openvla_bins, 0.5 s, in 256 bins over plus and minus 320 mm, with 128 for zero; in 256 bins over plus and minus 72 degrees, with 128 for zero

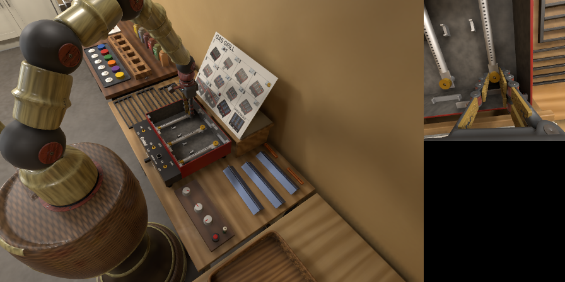R -112 -157 1226, 0 62 78, -45 -70 56, 23. Base. Camera 946, 0 -62 -78

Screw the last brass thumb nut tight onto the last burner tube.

128 128 128 128 128 128 74 128 128 128
